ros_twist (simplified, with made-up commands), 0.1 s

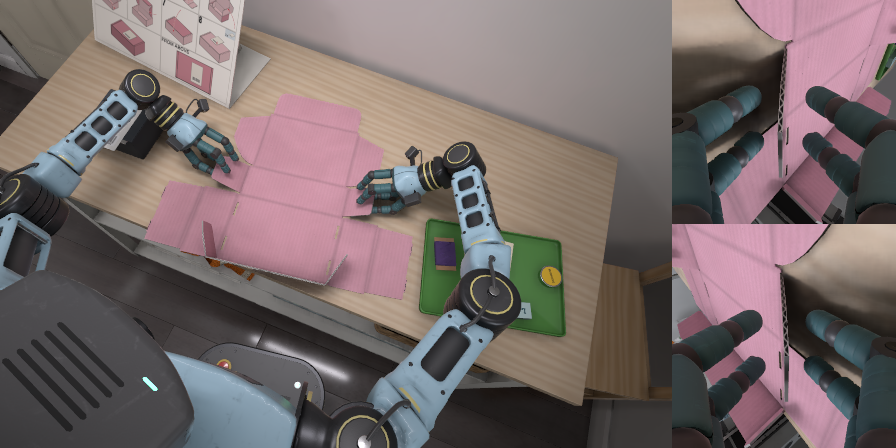R 543 -193 37, -22 75 -62, 0 -64 -77, 28, tips 19 -22 131, 19 22 131, -19 23 131, -19 -22 131. L 542 139 38, -22 -75 -63, 0 -64 77, 28, tips 19 22 131, 19 -23 131, -19 -23 132, -19 22 131. Base. Camera 123 -167 862, 38 3 -92, 22 -97 6

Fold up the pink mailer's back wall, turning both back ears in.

right_twist: {linear: {x: -0.004, y: 0.037, z: -0.008}, angular: {x: -0.43, y: 0.00, z: 0.02}}
right_gripper: {position: 0.028}
right_thumb: {thumb_x: 0.000, thumb_y: 0.000, thumb_z: 0.000}
right_index: {index_x: 0.000, index_y: 0.000, index_z: 0.000}
right_middle: {middle_x: 0.000, middle_y: 0.000, middle_z: 0.000}
right_ring: {ring_x: 0.000, ring_y: 0.000, ring_z: 0.000}
left_twist: {linear: {x: -0.013, y: -0.038, z: -0.012}, angular: {x: 0.38, y: -0.01, z: 0.01}}
left_gripper: {position: 0.028}
left_thumb: {thumb_x: 0.000, thumb_y: 0.000, thumb_z: 0.000}
left_index: {index_x: 0.000, index_y: 0.000, index_z: 0.000}
left_middle: {middle_x: 0.000, middle_y: 0.000, middle_z: 0.000}
left_ring: {ring_x: 0.000, ring_y: 0.000, ring_z: 0.000}
cmd_vel: {linear: {x: 0.000, y: 0.000}, angular: {z: 0.00}}
